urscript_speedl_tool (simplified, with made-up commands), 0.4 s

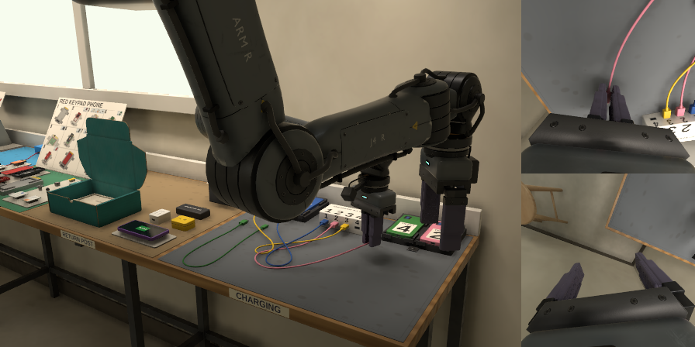R 274 312 720, 0 100 0, 4 0 100, 94. L 242 474 1039, 0 100 0, -51 0 86, 11. Base. Camera 526, -1 29 96, 100 3 0

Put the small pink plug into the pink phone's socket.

right: speedl(in_tool([0.000, 0.000, 0.000, 0.00, 0.00, 0.00]), a=5)
right: rq_move(0)
left: speedl(in_tool([-0.162, -0.123, -0.006, 0.00, 0.00, -0.70]), a=5)
left: rq_move(255)
set_base([0.000, 0.000, 0.000])
